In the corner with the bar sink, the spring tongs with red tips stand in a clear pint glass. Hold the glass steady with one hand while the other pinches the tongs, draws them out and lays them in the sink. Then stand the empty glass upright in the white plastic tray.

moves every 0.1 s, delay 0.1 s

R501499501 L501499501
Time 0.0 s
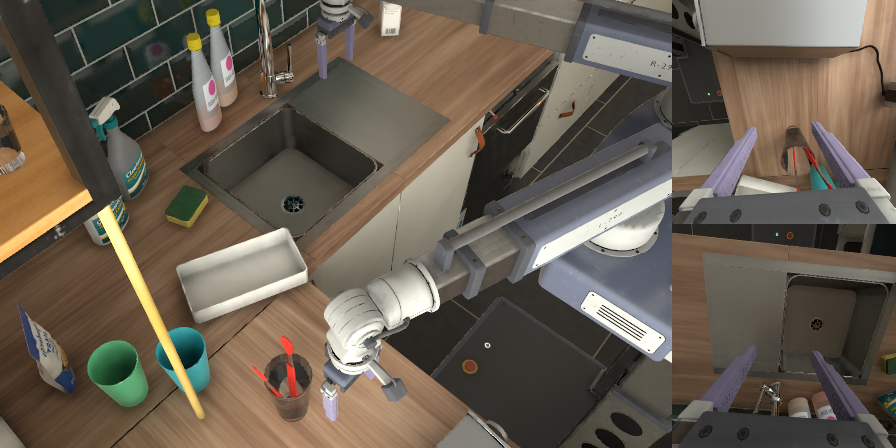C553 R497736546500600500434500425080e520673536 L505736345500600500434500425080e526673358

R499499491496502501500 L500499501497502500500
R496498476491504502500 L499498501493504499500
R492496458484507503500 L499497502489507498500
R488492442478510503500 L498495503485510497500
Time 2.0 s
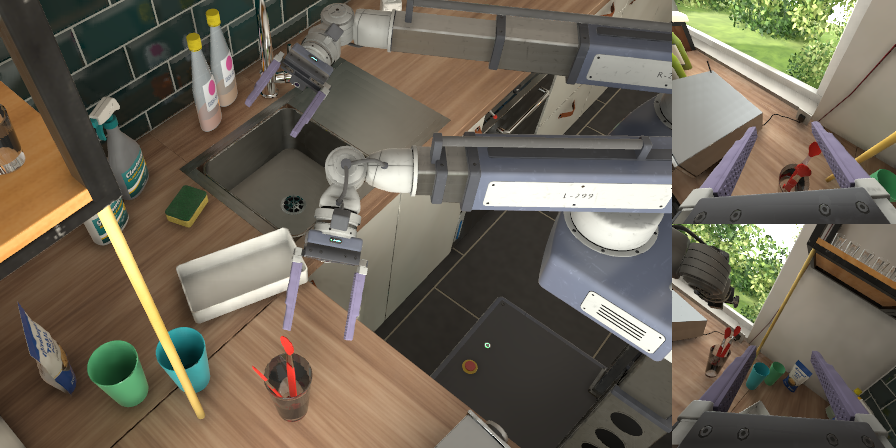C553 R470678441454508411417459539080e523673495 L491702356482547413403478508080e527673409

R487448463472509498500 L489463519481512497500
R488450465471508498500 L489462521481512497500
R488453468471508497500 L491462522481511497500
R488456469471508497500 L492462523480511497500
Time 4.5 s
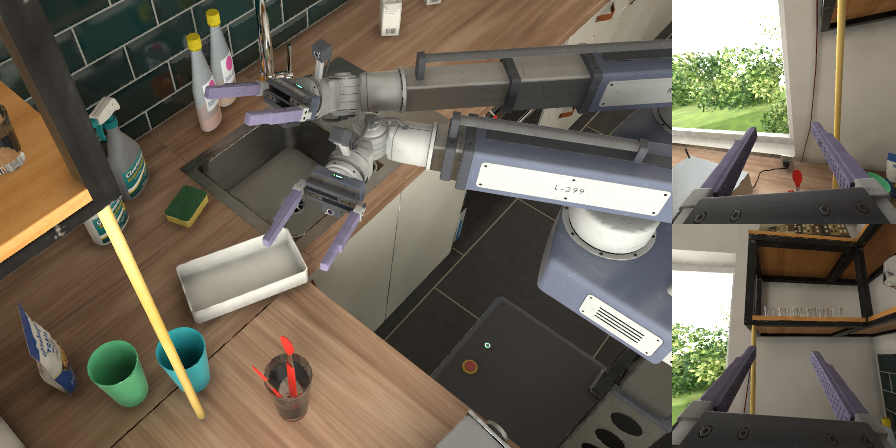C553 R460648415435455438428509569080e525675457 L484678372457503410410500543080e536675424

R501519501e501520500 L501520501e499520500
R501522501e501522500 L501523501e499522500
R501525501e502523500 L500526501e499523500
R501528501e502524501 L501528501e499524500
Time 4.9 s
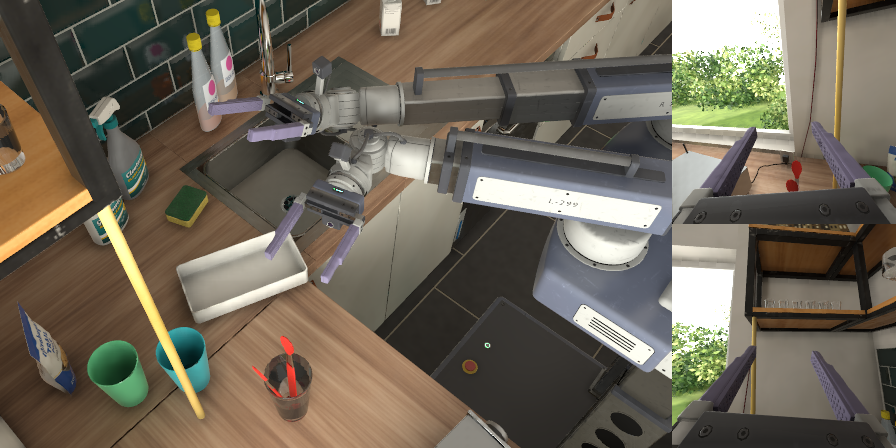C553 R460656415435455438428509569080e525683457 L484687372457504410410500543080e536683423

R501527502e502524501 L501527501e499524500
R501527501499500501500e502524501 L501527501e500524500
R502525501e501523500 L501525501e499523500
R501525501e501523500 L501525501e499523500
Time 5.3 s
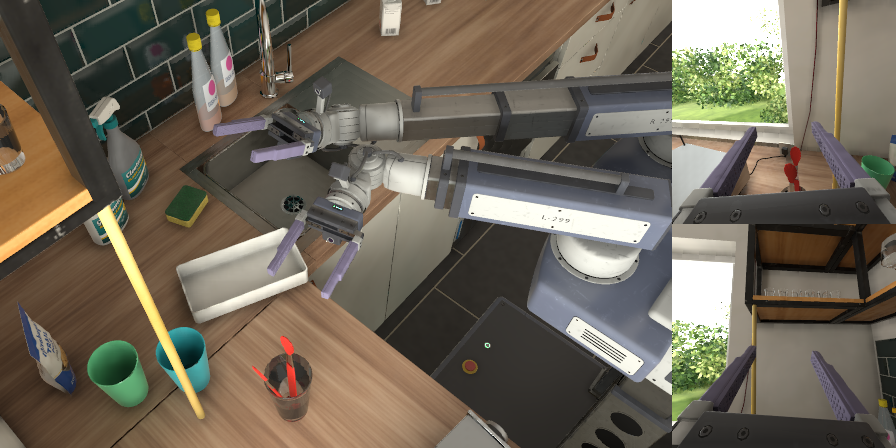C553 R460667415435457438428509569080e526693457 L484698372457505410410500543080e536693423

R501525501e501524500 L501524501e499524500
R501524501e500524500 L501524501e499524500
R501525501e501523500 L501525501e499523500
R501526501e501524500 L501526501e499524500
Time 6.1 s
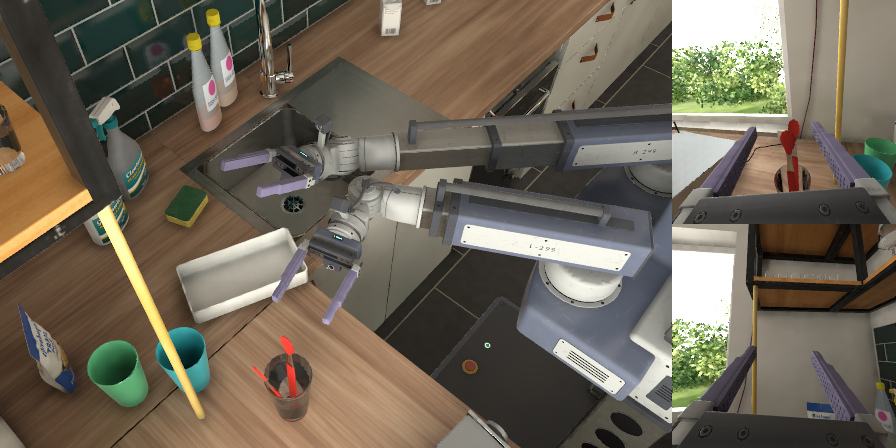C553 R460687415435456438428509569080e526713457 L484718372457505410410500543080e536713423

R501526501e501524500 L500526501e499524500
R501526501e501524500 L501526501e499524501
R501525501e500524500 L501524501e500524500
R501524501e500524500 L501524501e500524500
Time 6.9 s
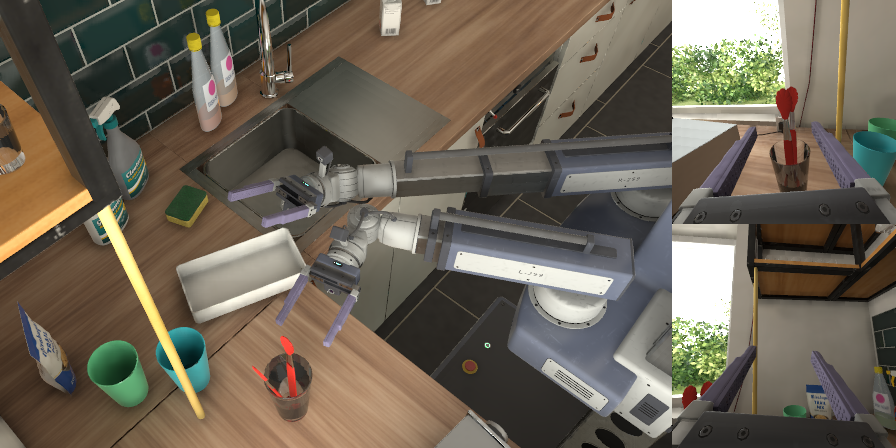C553 R460707415435456438428509569080e526733457 L484738372457505410410500543080e536733423

R501526501e501524500 L501526501e499524500
R501525501e501523500 L501525501e499523500
R501525501e500524500 L501525501e499524500
R501526501e500524500 L501525501e499524500
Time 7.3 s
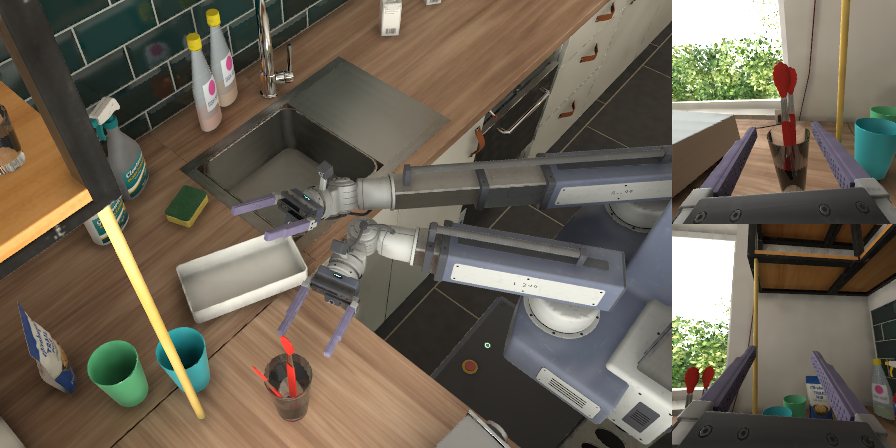C553 R460717415435456438428509569080e526743457 L484748372457505410410500543080e536743423

R500525500e500524499 L500525500e499524500
R500526501e500524500 L500526500e499524500
R501526501e501524500 L501525501e499524500
R501525501e501524500 L501524501e500524501
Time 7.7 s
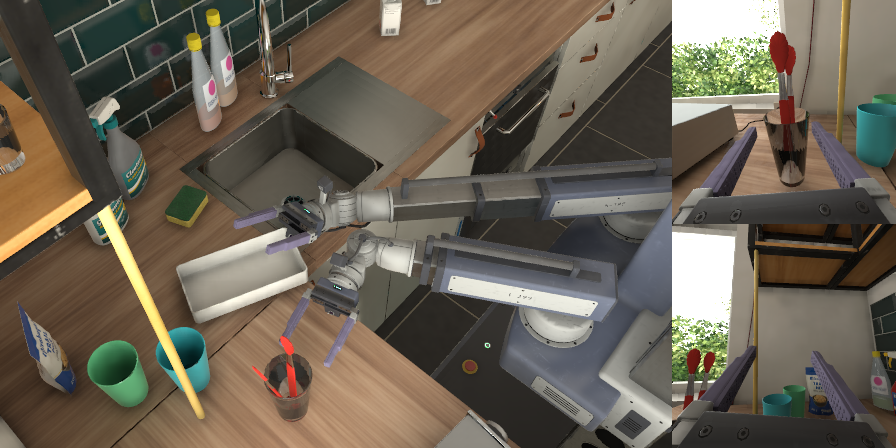C553 R460727415435457438428509569080e526753457 L484758372457505410410500543080e536753423

R501525501e501524499 L501525501e499524500
R501524500e500524499 L500524501e499524500
R501522501e500524499 L501522501e499524500
R501519501e499524498 L501518501e500524500
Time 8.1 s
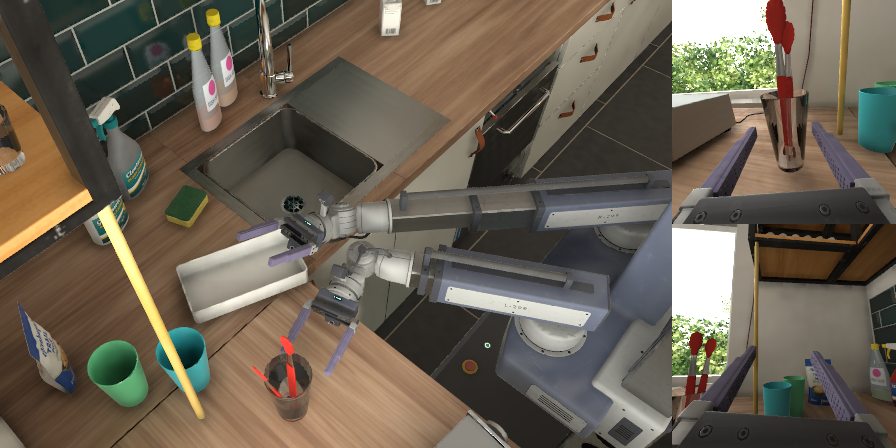C553 R460737415435456438428509569080e526763457 L484767372457505410410500543080e536763423

R501515501e499519499 L501515500e500519500
R501510500e500512499 L500511501e499512500
R501505501e500507499 L501506501e499507500
R500503501e500504500 L501503501e500504500
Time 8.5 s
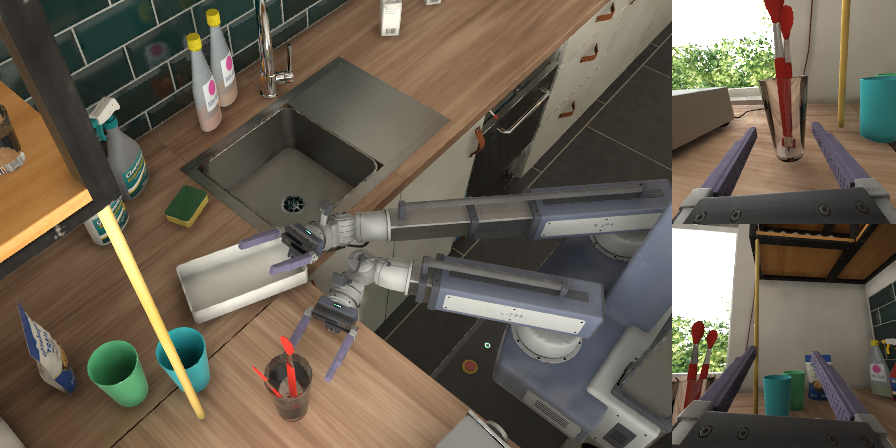C553 R460743415435455438428509569080e525771457 L484773372457503410410500543080e536771423

hold
hold
R501498501
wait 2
L497499494
L492499488500501500500
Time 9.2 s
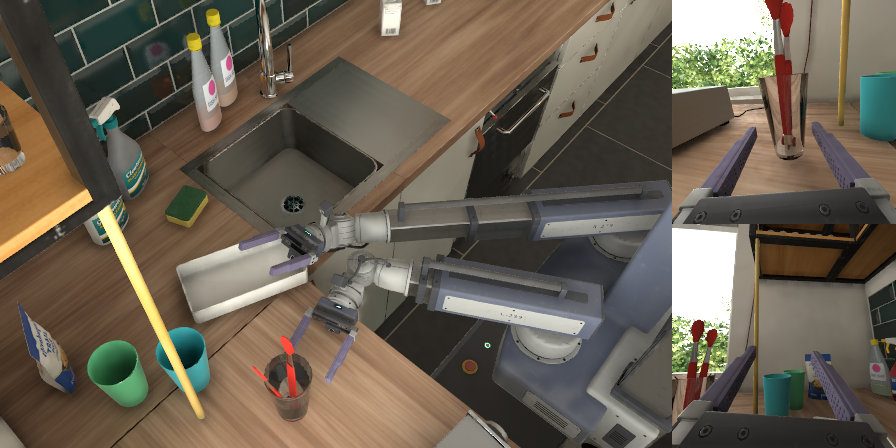C553 R460744415435455438428509569080e525772457 L484774372457503410410500543080e536772423

L488499482500503500500
L487499479500503500500
L488498478500503500500
L489498480500503500460
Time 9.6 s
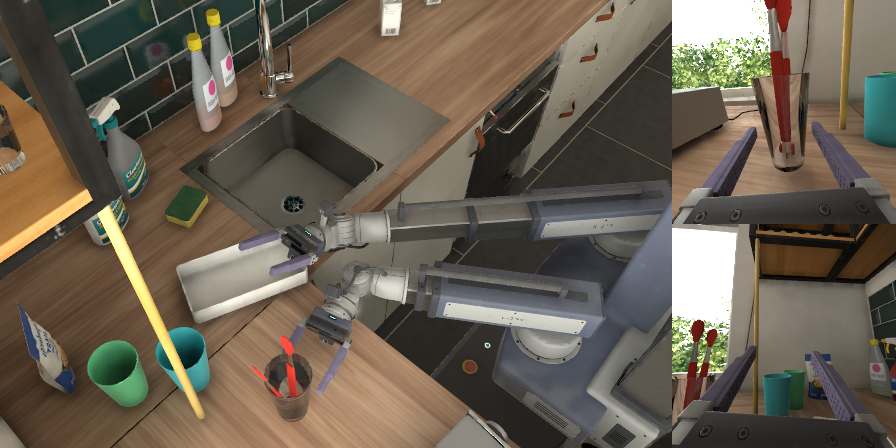C553 R460744415435455438428509569080e525772457 L480774365454504411411500546080e533772418

L491498485500502500460
L494499490500502500460
L497499495500501500460
L500499498500500500490
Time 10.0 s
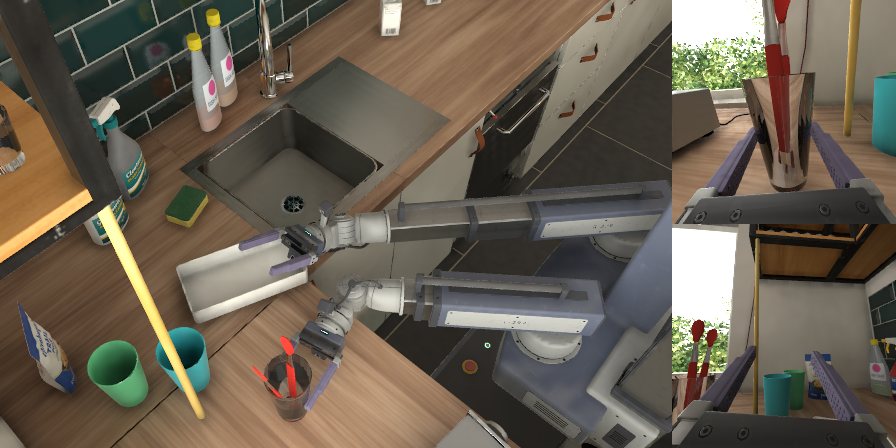C553 R460744415435455438428509569080e525772457 L476774359451503413413500549074e531772412

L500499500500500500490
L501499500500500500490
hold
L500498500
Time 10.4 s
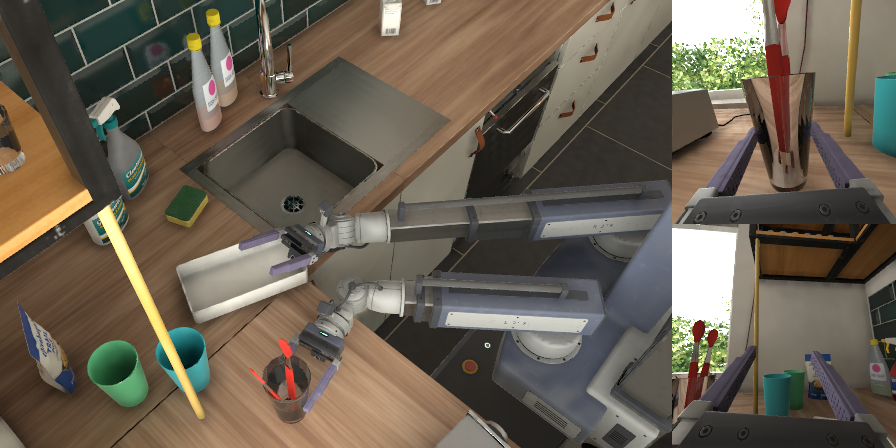C553 R460744415435455438428509569080e525772457 L476774358451503413413500549074e531772411

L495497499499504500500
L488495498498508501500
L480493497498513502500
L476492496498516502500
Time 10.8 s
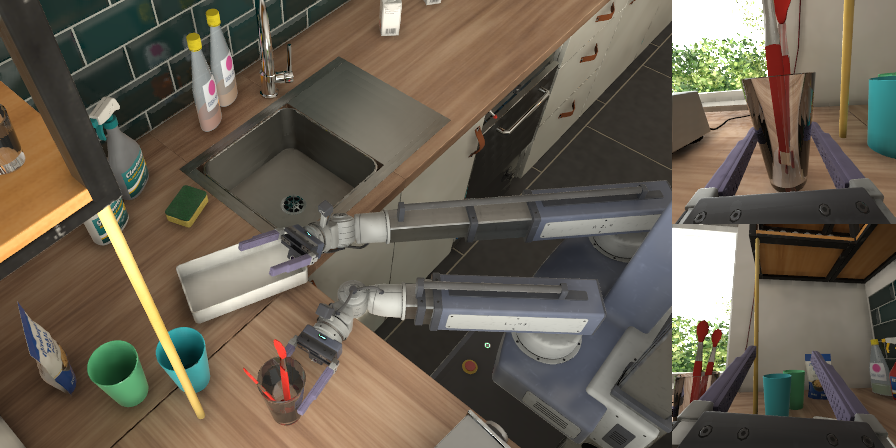C553 R460744415435455438428509569080e525772457 L472774357445502417417500555074e532772410

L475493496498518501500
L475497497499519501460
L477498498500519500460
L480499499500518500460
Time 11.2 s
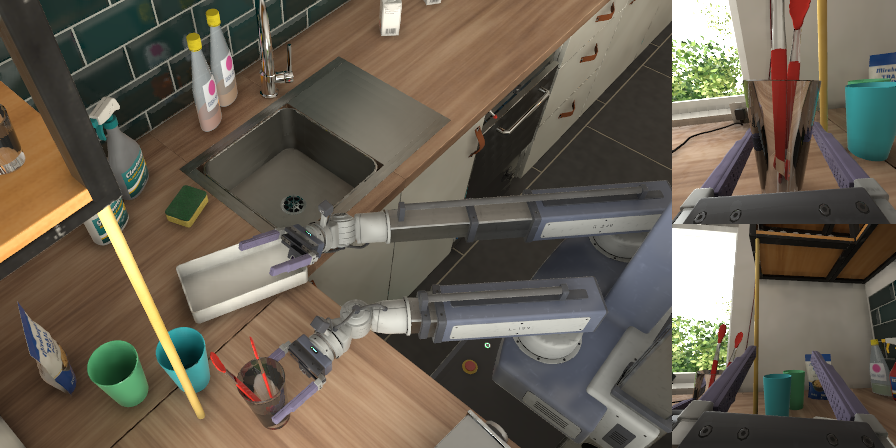C553 R460744415435455438428509569080e525772457 L462772355426500433433500574080e533772401

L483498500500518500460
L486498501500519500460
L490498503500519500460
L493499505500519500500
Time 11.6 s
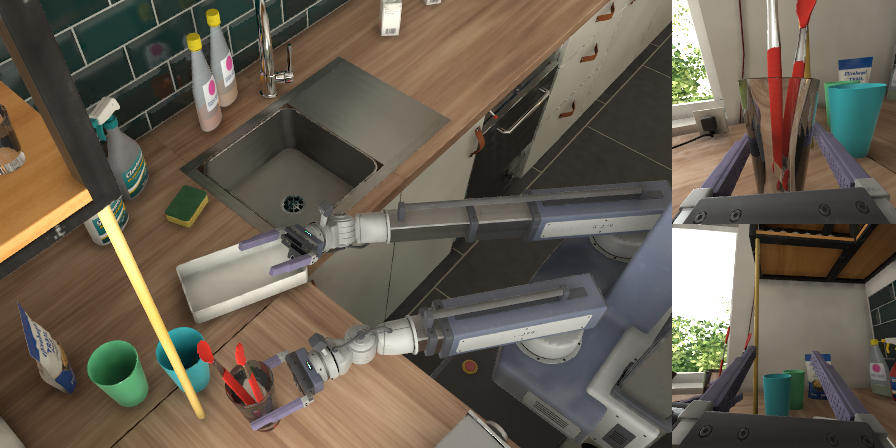C553 R460744415435455438428509569080e525772457 L455772355411500454454500589080e535772391

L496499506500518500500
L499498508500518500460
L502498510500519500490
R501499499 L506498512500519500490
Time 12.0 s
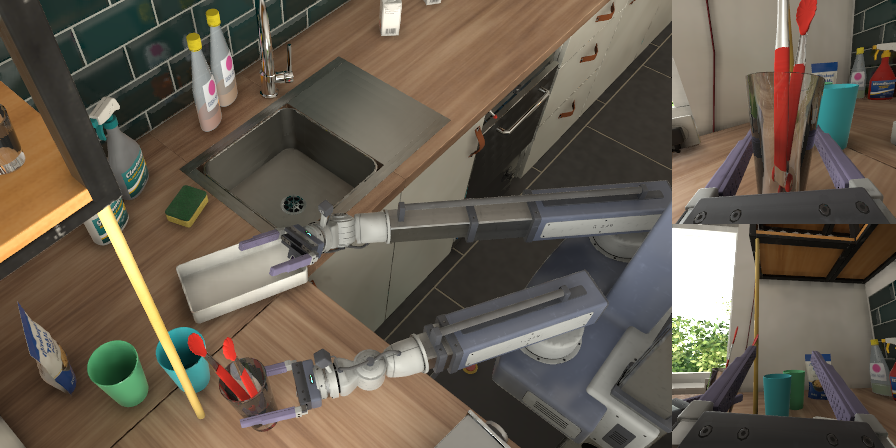C553 R460744415435455438428509569080e525772457 L454772357402500478478500598073e538772381

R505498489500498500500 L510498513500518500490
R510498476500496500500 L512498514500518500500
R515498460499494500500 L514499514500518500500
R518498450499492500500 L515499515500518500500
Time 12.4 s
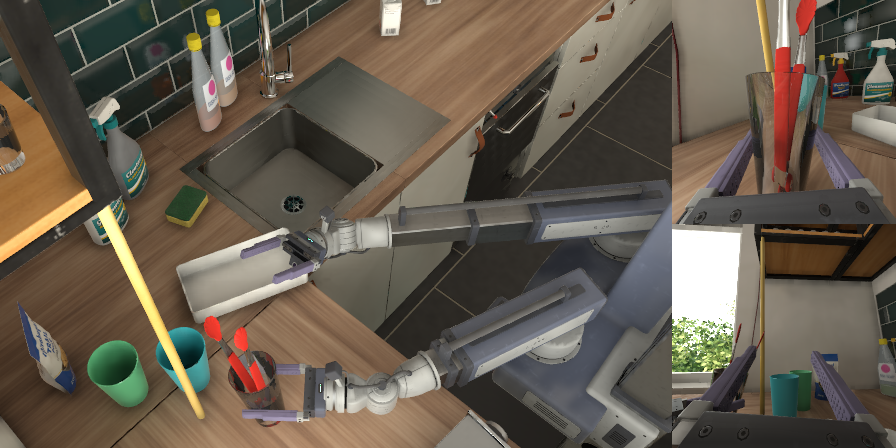C553 R462744409438455436426509566080e526772454 L457772362400500504504500600073e542772372

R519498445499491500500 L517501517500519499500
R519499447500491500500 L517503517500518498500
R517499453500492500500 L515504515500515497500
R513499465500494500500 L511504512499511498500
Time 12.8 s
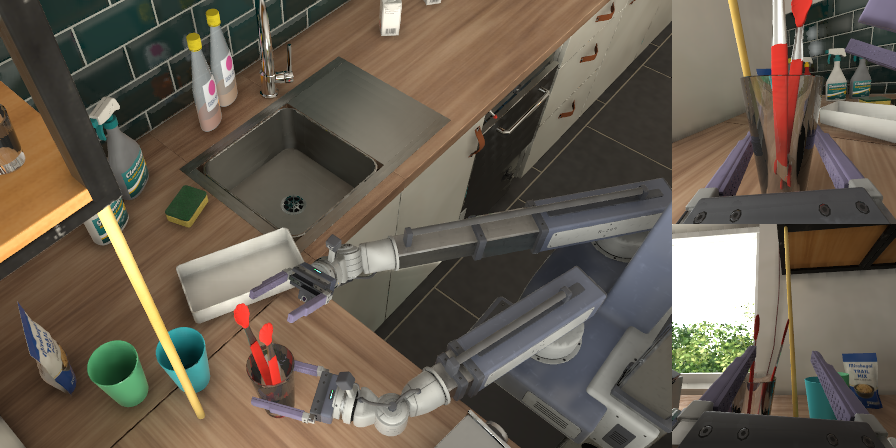C553 R470744387445455430418510557080e528772439 L464773368404501528528500596073e545772365

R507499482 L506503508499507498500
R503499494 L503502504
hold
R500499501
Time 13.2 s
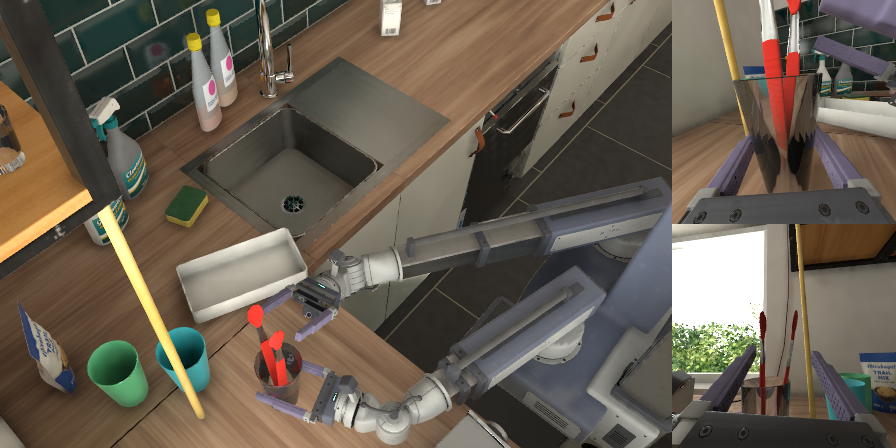C553 R472743380448454428416510554080e529772432 L466774370407503536536499593071e545772362

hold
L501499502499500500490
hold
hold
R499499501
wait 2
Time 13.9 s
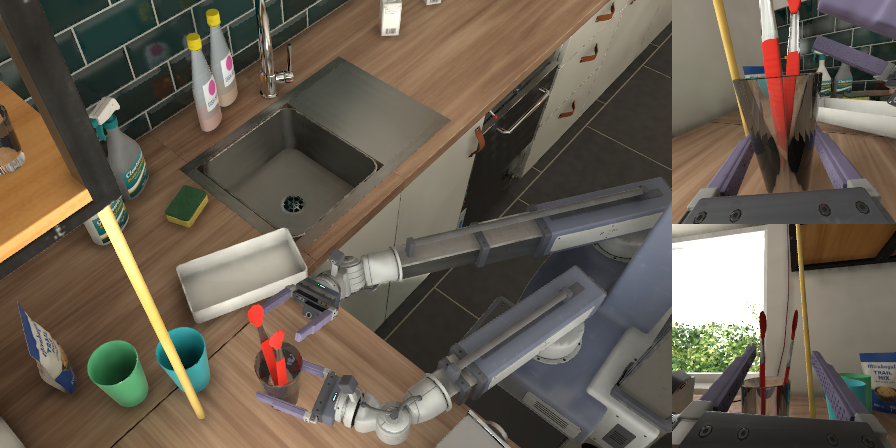C553 R472744380448455428416510554080e529772432 L466774370407503536536500593071e545772362

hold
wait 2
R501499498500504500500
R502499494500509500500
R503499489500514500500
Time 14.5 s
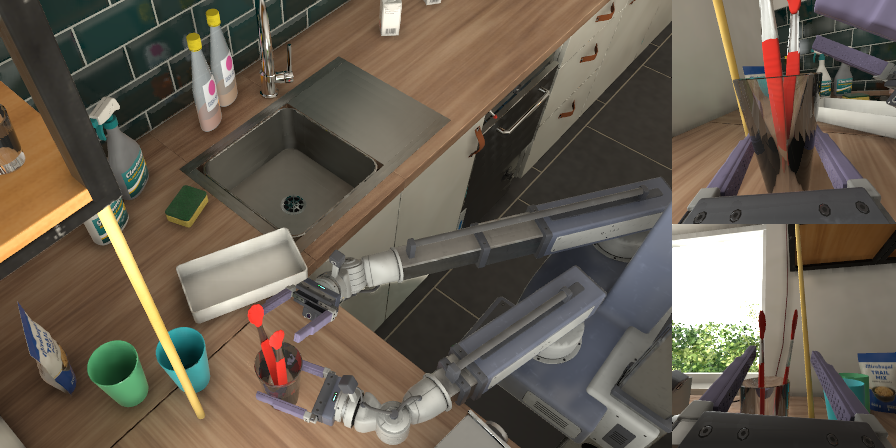C553 R472744379446455429418510557080e529772431 L466774370407503536536500593071e545772362

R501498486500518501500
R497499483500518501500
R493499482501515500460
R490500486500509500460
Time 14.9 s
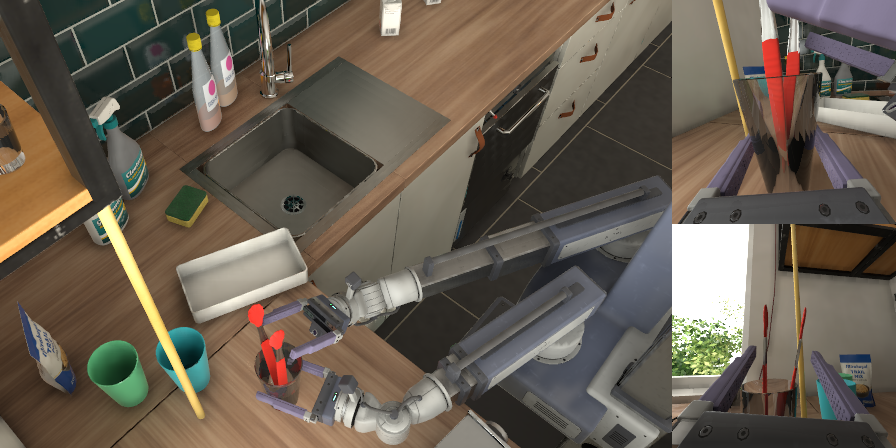C553 R472744373431454443433509574080e537772420 L466774370407503536536500593071e545772362

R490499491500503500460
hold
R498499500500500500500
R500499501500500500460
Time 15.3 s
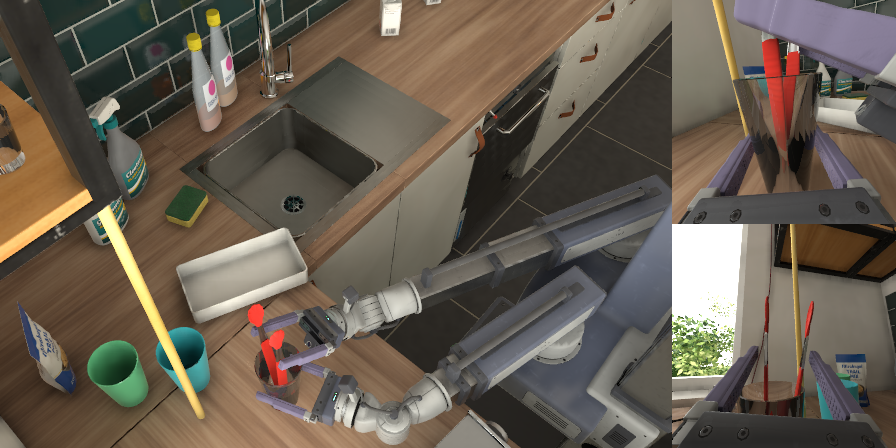C553 R469744369429454447437509577070e536772413 L466774370407503536536500593071e545772362

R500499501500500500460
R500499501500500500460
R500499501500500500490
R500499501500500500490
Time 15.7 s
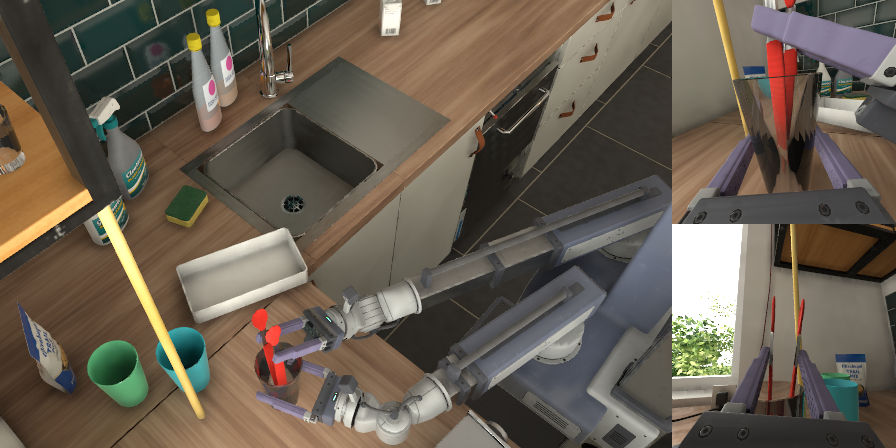C553 R469744369429455447437509577038e536772413 L466774370407503536536500593071e545772362

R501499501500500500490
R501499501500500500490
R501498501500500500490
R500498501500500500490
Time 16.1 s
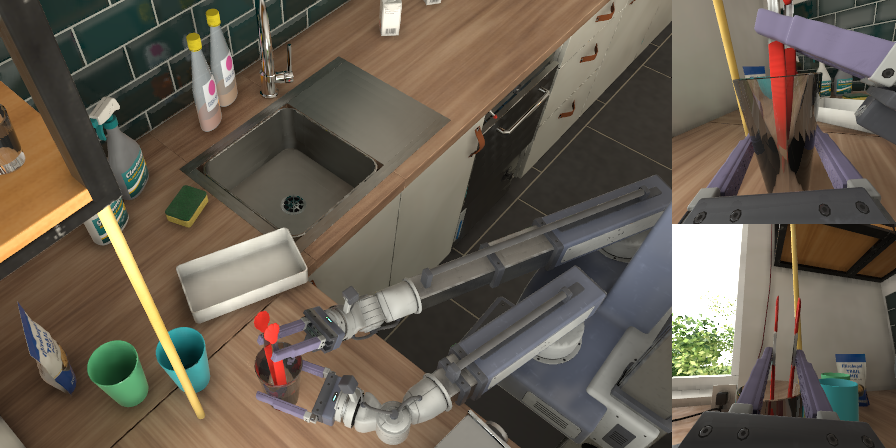C553 R469744369429455447437509577033e536772413 L466774370407503536536500593071e545772362

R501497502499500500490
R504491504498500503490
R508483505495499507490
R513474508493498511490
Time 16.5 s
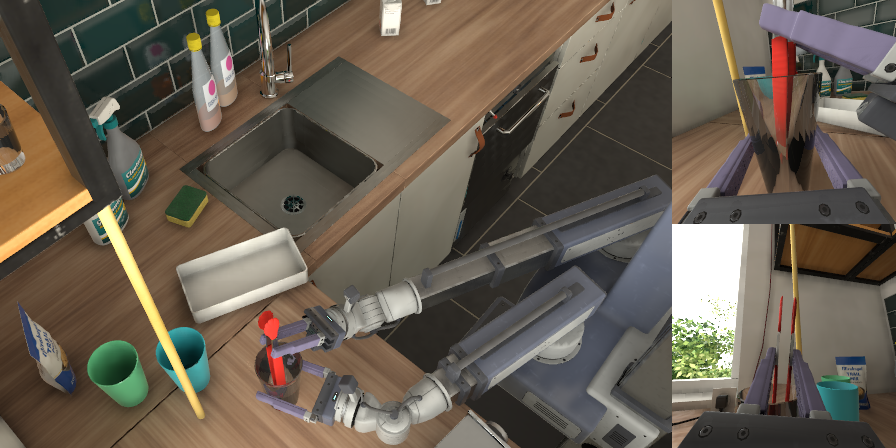C553 R470742369430452448437509577023e536772413 L466774370407503536536500593071e545772362

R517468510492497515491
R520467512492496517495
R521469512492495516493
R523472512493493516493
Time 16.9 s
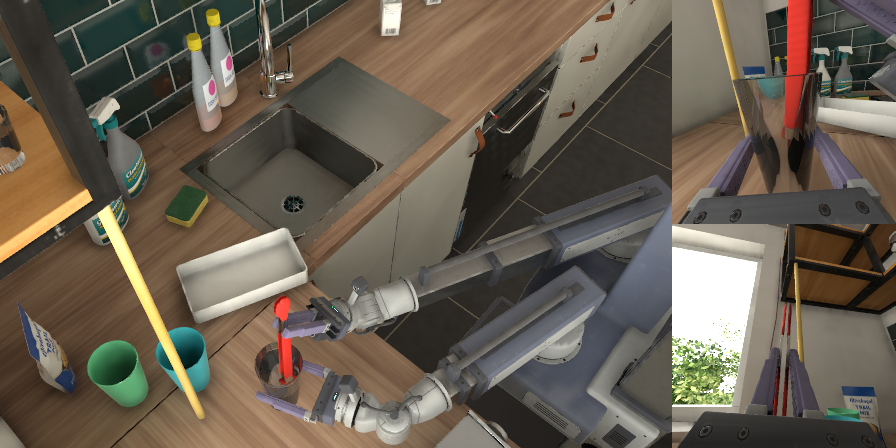C553 R476731373444434451432504573014e535772414 L466774370407503536536500593071e545772362

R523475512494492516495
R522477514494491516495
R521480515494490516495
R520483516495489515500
